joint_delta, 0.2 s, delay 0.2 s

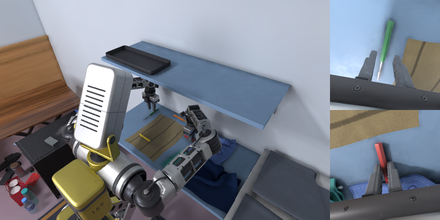R joints 100 11 -115 64 -70 73 -42, 543 -64 13, 1 0 -100, 100 1 1, 12. L joints 102 34 -115 60 109 -80 21, 575 279 47, 0 -1 -100, -1 -100 1, 33. Torso joints 239. Base. Camera -152 -477 873, 59 51 -63, 64 -76 -3

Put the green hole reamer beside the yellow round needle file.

R500500500501500500500488 L474491503481493517492500 B500500500
